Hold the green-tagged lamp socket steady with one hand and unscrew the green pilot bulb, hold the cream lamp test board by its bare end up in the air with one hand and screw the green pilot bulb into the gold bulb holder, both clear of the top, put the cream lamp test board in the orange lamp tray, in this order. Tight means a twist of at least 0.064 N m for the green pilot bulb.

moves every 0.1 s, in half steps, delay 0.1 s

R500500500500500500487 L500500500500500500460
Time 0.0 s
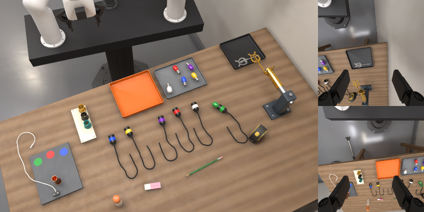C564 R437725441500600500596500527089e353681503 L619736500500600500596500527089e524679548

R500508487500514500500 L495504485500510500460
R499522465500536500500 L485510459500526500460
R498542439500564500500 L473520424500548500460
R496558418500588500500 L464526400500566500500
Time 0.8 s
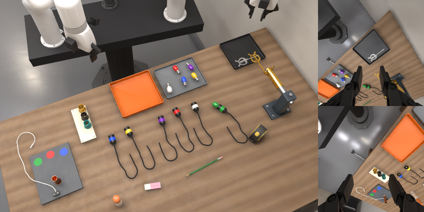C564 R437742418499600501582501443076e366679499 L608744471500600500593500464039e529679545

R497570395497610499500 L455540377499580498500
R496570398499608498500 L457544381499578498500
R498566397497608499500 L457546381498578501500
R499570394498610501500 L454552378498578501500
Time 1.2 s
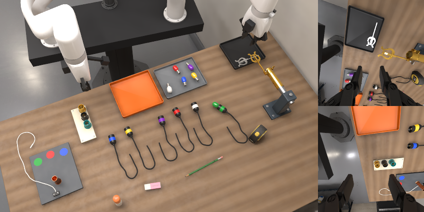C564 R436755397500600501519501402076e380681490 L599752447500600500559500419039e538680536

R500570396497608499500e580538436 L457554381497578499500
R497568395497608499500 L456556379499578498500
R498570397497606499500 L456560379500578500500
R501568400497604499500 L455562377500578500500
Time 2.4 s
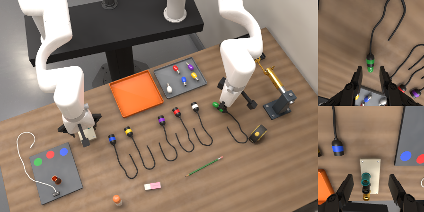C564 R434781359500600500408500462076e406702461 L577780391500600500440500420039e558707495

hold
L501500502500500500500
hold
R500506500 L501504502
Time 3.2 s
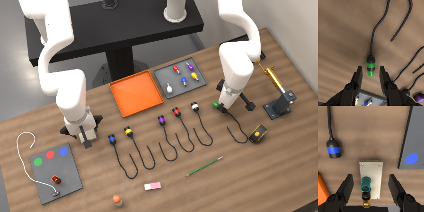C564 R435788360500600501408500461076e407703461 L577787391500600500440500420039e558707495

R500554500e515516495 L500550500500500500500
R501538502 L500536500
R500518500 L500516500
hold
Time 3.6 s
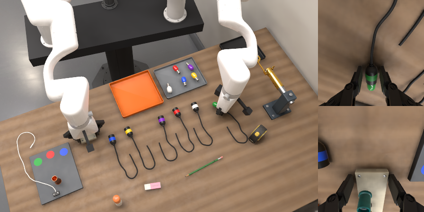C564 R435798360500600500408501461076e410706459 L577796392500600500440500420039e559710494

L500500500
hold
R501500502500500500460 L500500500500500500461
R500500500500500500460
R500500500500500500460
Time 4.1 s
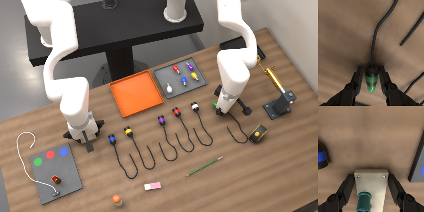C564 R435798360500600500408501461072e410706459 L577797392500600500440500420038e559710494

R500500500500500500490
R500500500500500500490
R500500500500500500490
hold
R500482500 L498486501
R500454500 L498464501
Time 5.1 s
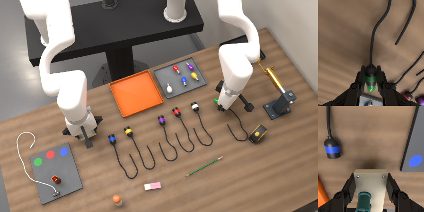C564 R435786361500600500411500455063e407702462 L576786393497600502441499419025e559707496

R515494526501436502500 L490446545514482533500
R515500528502432499500 L485450549516480539500
R513496527502434499500 L483452552521478541500
R511498528502434499500 L485450552523478540500
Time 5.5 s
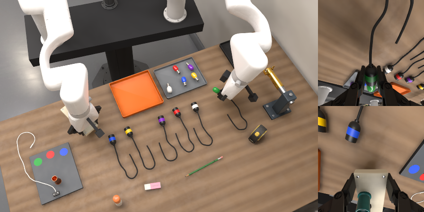C564 R437784365500600500435500424063e405699464 L574777401477597508451495413025e561706498

R514502529501434502500 L486456546521482534500
R512500525500432500500e494486516 L489464538518486529500
R512498525500432500500 L491478524512492521500
R513498527500432500500 L496492511
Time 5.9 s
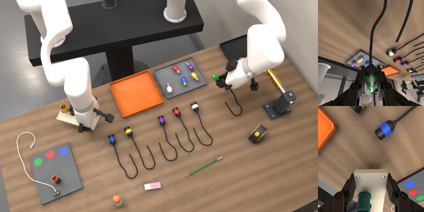C564 R440784370500600500476500403063e402696467 L571768410454587516464498407025e565708499

R512506525501440502500
R510518522501448502500
R505542515501464502500
R503558507500482500500 L501500502
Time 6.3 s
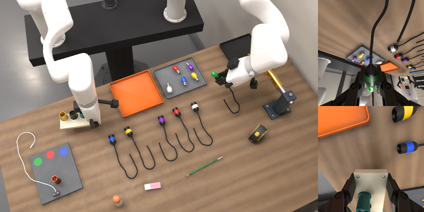C564 R442786375500600500520500402063e401694469 L571767411450585517465499406025e566710499

R501562502
R501548502
R499520498
R499506498
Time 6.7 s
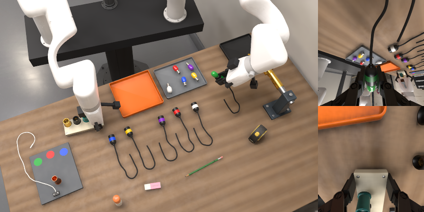C564 R443797377500600501528501404063e403696467 L571767411450585517465499406025e566709499

R498502501
R501500502500498500500
hold
hold
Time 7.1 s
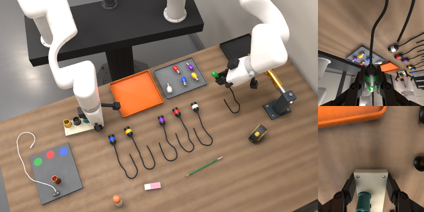C564 R443798376500600500528500404063e403696466 L571767411450585517466499406025e566709499

R500500500500500500512
hold
hold
hold
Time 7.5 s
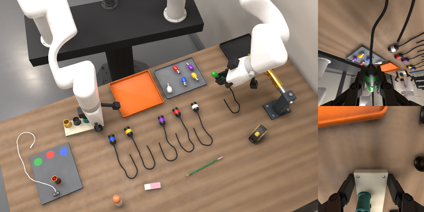C564 R443798376500600500528500404076e403696466 L571767411450585517466499406025e566709499

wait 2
R500494500
R500468500
R505440502499506498500
R523420507497524495500
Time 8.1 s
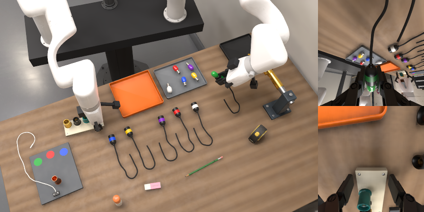C564 R443794377500600500528500404076e402696467 L571767411450585517465499406025e566709499

R544424519498546490500
R572440530498574481500
R588458536501596473500e503484539
R597476542506606471500
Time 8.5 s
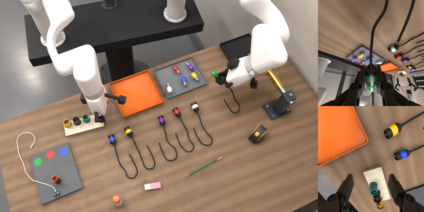C564 R453780380509599496489497401076e400691473 L571767411450585517466499406025e566709499

R602474543510606469500
R599472542515606466500
R599474542520606462500
R600474543524604462500
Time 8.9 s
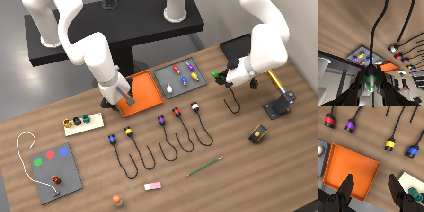C564 R474775389527596490425515436076e401689480 L571767411450585517465499406025e566710499

R603474544530604460500
R602472543533600458500
R599472542538598458500e522504527
R599474542543594455500e528508527
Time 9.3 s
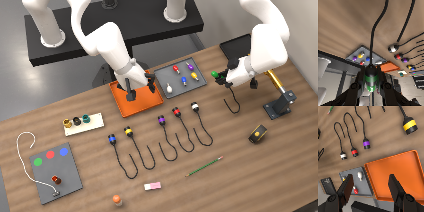C564 R495769397545588484411546505076e403689485 L571767411450585517465499406025e566709499

R603472544548592453500
R599472542550588452500
R601470541554588450500
R603476544560582449500
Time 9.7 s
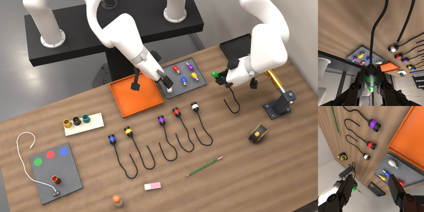C564 R515763405560577478455556570076e409691489 L571767411450585517466499406025e566709499

R602472543564578448500
R599472542567574446500
R600472543567570446500
R598478540566562449500
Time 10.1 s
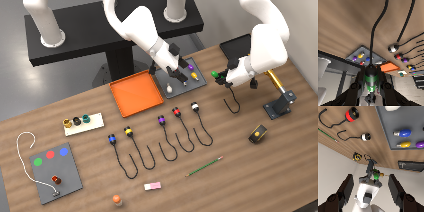C564 R536758413573563473518520596076e417696492 L571767411450585517466499406025e566709499

R589488529556548458500
R574504507536530472500
R564522494517514485500
R553528486
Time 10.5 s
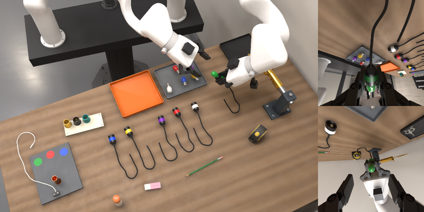C564 R553757418580553470546480587076e427705493 L571767411450585517466499406025e566709499

R544526486
R533518486
R523514487
R514508491
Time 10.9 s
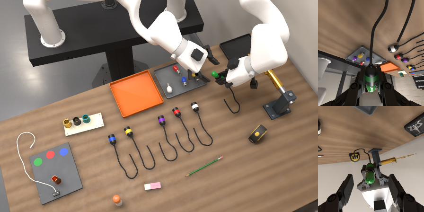C564 R561762415580552470547478586076e434715490 L571767411450585517466499406025e566709499

hold
hold
hold
hold
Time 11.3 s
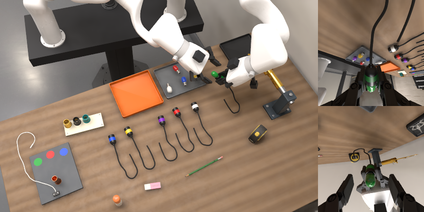C564 R563762414580551470546479586076e435718489 L571767411450585517466499406025e566709499

R500500500500500500460
R499500498500500500460
R500500496500500500460
R500500496500500500460
R501500497500500500468
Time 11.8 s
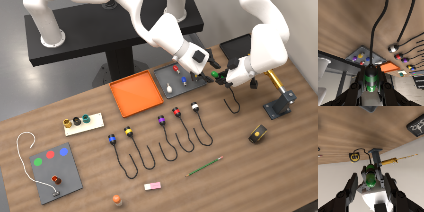C564 R563762414580551470546478586049e435718489 L571767411450585517466499406025e566709499

R500498500
R499498498495496503500
R499498498462476513500
R500500500428454525493e499498498 L500500500
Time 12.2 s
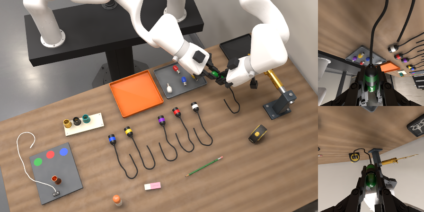C564 R563762414580552470546480587021e435718489 L571767411450585517466499406025e566709499

R500500500407442533504
R500500500404438535500
R500500500404438535500
R499500498405440534500
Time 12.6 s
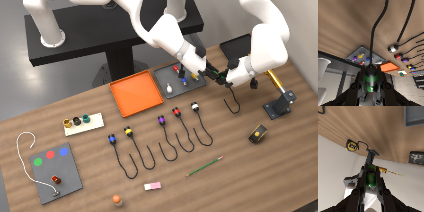C564 R563762414580552470503546589021e434717487 L571767411450585517465499406025e566710499

R500500500404440535500
R500500500404440535500
R500498500404438535500
R500498500405440534500
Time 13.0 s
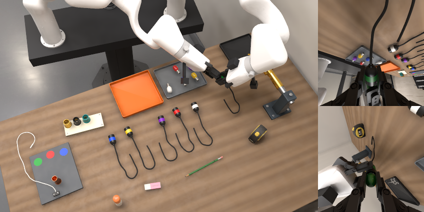C564 R563762414580552470462582542021e433716485 L571767411450585517465499406025e566709499

R500500500404440532500
R500500500404438532500
R500500500405438534500
R500498500407440533500
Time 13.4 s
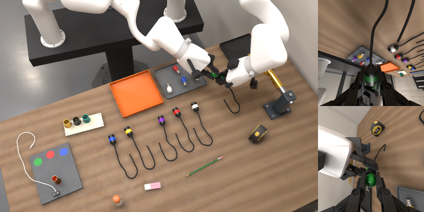C564 R562762414580552470440572464021e431715481 L571767411450585517465499406025e566709499

R500500500405440534500
R499500498405440534500e493498486
R498498501405440534500
R498500501405440534500
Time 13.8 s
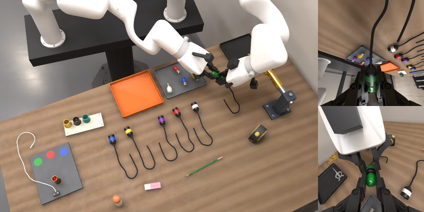C564 R562762414580552470457514411021e429714477 L571767411450585517465499406025e566709499

R499500498405440534500
R500500500404438535500
R500500500405440534500 L500500500503498501500
R497500499405440534500
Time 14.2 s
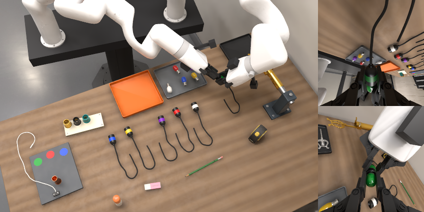C564 R562762414580552470509440420021e427714472 L570767411450585517465498406025e566709499

R498500501405440534500
R498498501405440534500
R500498500405438534500 L503500501
R500498500405438534500
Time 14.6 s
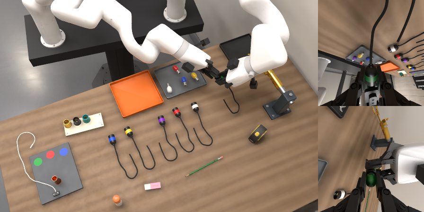C564 R562762414580552470546415475021e425714469 L570767411450585518466499406025e566710499

R498498501405438534500
R498498501405440534500
R497498499405440534500
R498498501405440534500
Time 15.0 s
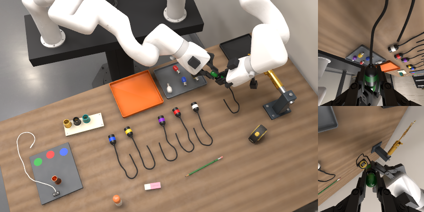C564 R562762414580552470559439552021e423716465 L570767411449584518466499406025e566710499

R497498499405440534500
R498498501412444533500
R497498499443464520500
R498498501477486508500
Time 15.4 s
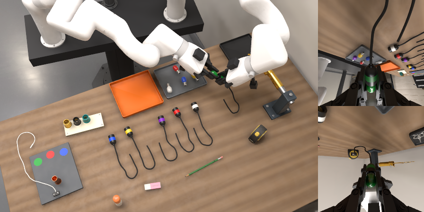C564 R562762414580552470534502594021e421718460 L570767411449584518465499406025e566710499

hold
hold
hold
R500500500502502499511
R502500499507506497500
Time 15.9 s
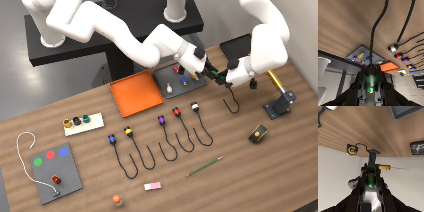C564 R562762414580552470527513595021e421718459 L570767411449584518465499406025e566710498

R502500499536524487500e508492516
R501500502569544476500
R500502500587558470500
R498502496591560468500
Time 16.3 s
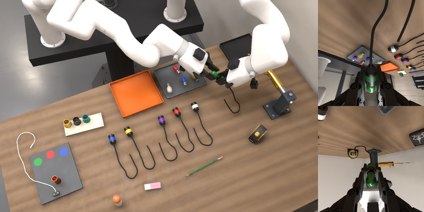C564 R562762414580552470541488590032e422717462 L571767411449584518466499406025e566710498

R500502500589558469500
R500500500590558466500 L500498500499500498500
R501498502590558466500
R499502498589560469500
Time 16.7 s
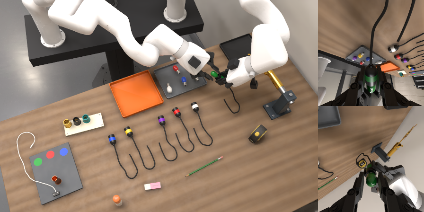C564 R562761414580552470559431541032e423715465 L571767411450585518466499406025e566710499

R499500498587558470500 L500502500
R502498504589558469500
R500500500588558467500
R500500500588560467500
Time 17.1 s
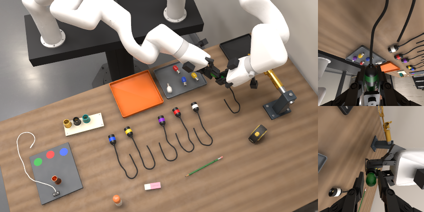C564 R562762414580552470543416467032e425714469 L571767411450585518466499406025e566710499

R501502502589558469500
R501500502589558469500
R500500500589558469500
R501500502589558469500
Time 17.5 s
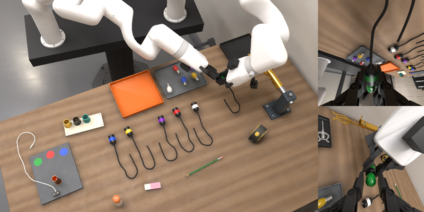C564 R562762414580552470499451413032e427714473 L571767411450585517466499406025e566709499

R500498500588560467500
R500500500589558469500
R501504502587558470500
R499500498589558469500
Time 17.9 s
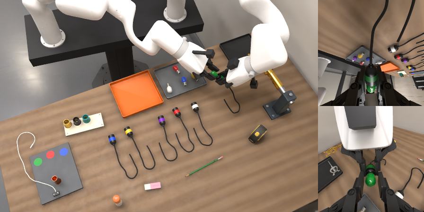C564 R562762414580552470457516411032e429714476 L571767411450585517466499406025e566710499

R499500503589558469500
R499500498589558469500
R501500502589558469500
R501502502589558469500
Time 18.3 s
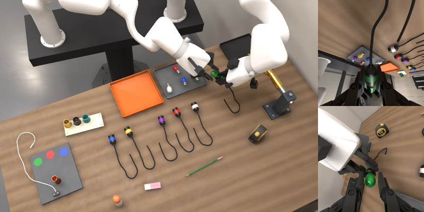C564 R562762414580552470441571462032e431714480 L571767411450585517466499406025e566710499

R500500500587558470500
R499498498589560469500
R500500500591558468500
R500502500589558469500
